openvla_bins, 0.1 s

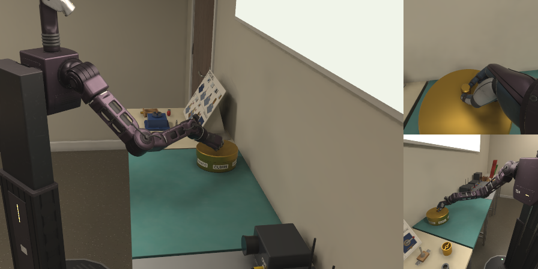R 68 49 1889, 16 44 89, 96 13 -23, 8, tips 16 25 104, 14 54 105, 6 38 53, -8 36 47, -18 35 43. Base. Camera 883, 5 -92 -40

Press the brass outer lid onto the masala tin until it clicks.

127 130 128 128 128 128 0 128 128 128 128 128 128 128 128 128 128 128 128 128 128 128 128 128 128
